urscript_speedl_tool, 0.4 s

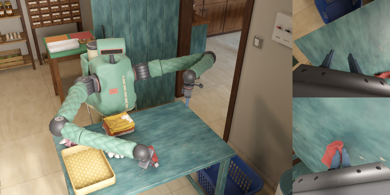R 16 1261 1254, 25 85 46, -42 52 -74, 7. L 277 1121 1689, 0 100 0, -20 0 -98, 44. Base. Camera 1282, 0 54 84, 100 1 0

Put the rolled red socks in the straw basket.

speedl(in_tool([0.001, -0.009, 0.002, 0.01, 0.00, 0.00]), a=5) # right
rq_move(238) # right
speedl(in_tool([0.000, 0.000, 0.000, 0.00, 0.00, 0.00]), a=5) # left
rq_move(152) # left
set_base([0.000, 0.000, 0.000])
